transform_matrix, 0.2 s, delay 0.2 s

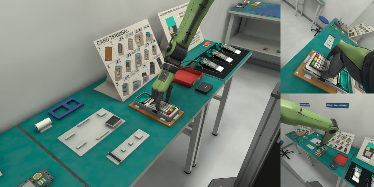R 171 -476 877, 0 0 -100, 100 2 0, 36, tips 15 11 124, 15 82 125, 6 43 74, -10 40 66. Base. Camera 804 -78 1443, -63 -52 -57, -64 77 0
matrix: -0.016 1.000 0.002 0.171 1.000 0.016 -0.003 -0.476 -0.003 0.002 -1.000 0.877; gripper: 0.036; thumb: 0.015 0.011 0.124; index: 0.015 0.082 0.125; middle: 0.006 0.043 0.074; ring: -0.010 0.040 0.066
base: 0.000 0.000 0.000

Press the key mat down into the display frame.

matrix: -0.017 1.000 -0.001 0.171 1.000 0.017 0.000 -0.476 0.000 -0.001 -1.000 0.871
